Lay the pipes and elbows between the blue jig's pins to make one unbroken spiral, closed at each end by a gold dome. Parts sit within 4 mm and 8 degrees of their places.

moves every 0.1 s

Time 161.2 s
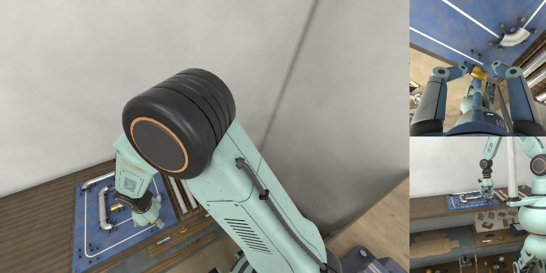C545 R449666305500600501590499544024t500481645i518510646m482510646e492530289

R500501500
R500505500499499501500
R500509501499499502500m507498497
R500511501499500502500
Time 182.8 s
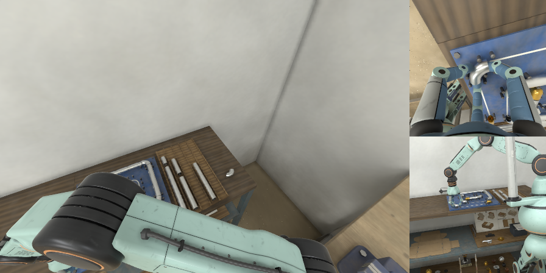C545 R392674278501600505529495595025t500481645i519510647m481510647e461560272

Rt500487502i508505500m492506500
Rt500487502i509506501m491507501
Rt500492501i508505501m492505501
Rm496502500
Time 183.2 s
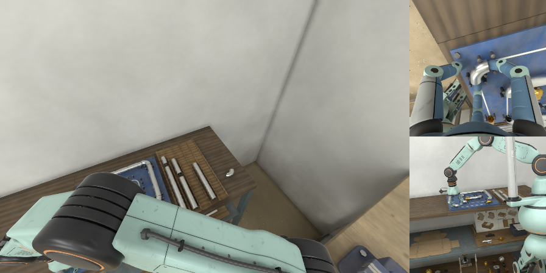C545 R392674278501600505529495595046t500468647i527515647m473516647e462560272

Ri501501500m499500500
hold
hold
R500495500
R500489500
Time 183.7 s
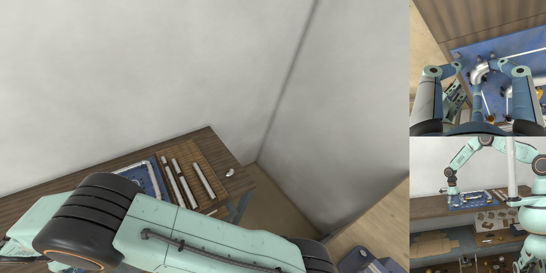C545 R392673278501600505529495595048t500468647i528516647m472516647e462560272

R502483502
R506480504500501500500t500501500m501500500
R513479509500504501500t500504499i495497499m505497499
R521482514499506500500t500502500i498498500m502499500
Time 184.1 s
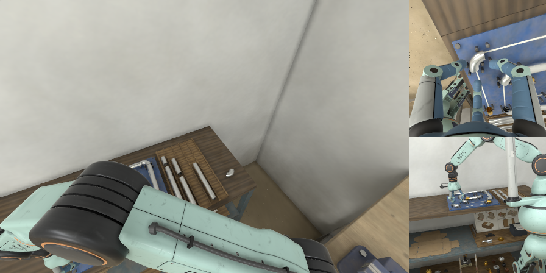C545 R395665281500600505532495595046t500469647i527516646m473515647e466553273

R529489520499508500500t500503499i496497499m504498499
R535496525500509500500t500500501i500500501m500501500
R538500527500510500500
R541500528499511500500
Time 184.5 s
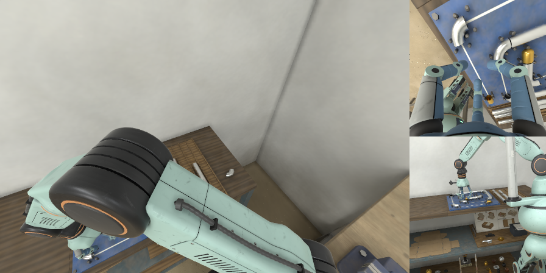C545 R410662291500600504544496590042t500471647i525514647m475515646e474543279

R542500529499511500500
R542500530500511500500
R542500530500511500500m499500500
R542500529499511500500
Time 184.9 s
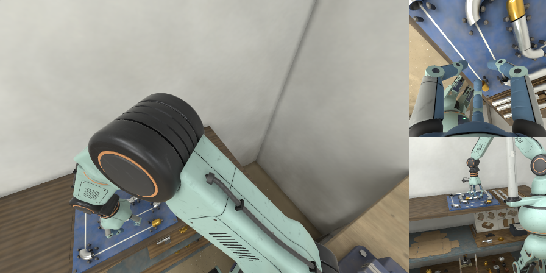C545 R428662303500600503559498581043t500470647i525515647m475515646e484536286

R541500528499510500500
R542500529500510500500
R541500528500511500500
R541501528500511499500
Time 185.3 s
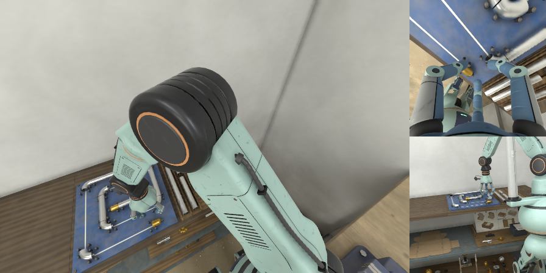C545 R447662316499600502571499570043t500470647i525515647m474515646e494531293

R541502529500511499500
R542503529499511500500
R541505528499510500500
R541506529500510500500
